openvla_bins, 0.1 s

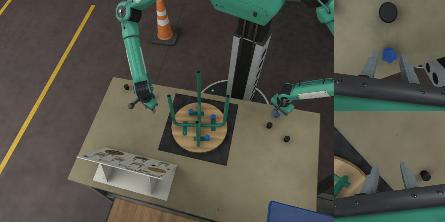R -92 -10 1531, 13 48 87, -75 -53 40, 43. L 605 12 1516, 12 47 87, -63 -65 44, 43. Base. Camera 1431, -12 -48 -87

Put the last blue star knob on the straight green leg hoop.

128 128 128 128 128 128 99 128 129 130 128 128 128 99 128 128 128
